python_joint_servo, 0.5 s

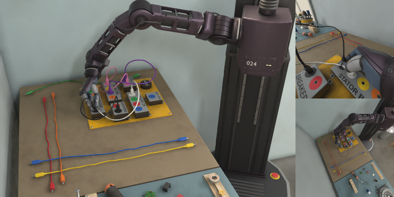R joints 136 63 128 71 -102 -63 -79, 339 -586 39, 36 54 -76, 82 -57 -1, 0, tips 20 44 100, 12 59 108, 5 38 53, -9 36 47, -19 35 43. Torso joints 572. Base. Camera 1417 -104 829, -81 -21 -55, -24 97 -1
arm.servo_j([2.368, 1.097, 2.228, 1.239, -1.783, -1.093, -1.382])
arm.gripper.move(0.000)
arm.move_thumb(0.020, 0.044, 0.100)
arm.move_index(0.012, 0.059, 0.108)
arm.move_middle(0.005, 0.038, 0.053)
arm.move_ring(-0.009, 0.036, 0.047)
arm.move_little(-0.019, 0.035, 0.043)
torso.move(0.572)
base.move(0.000, 0.000, 0.000)

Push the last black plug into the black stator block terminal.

arm.servo_j([2.379, 1.087, 2.203, 1.259, -1.781, -1.101, -1.382])
arm.move_thumb(0.015, 0.050, 0.097)
arm.move_index(0.018, 0.026, 0.096)
arm.move_middle(0.006, 0.038, 0.053)
arm.move_ring(-0.009, 0.037, 0.047)
arm.move_little(-0.018, 0.035, 0.042)
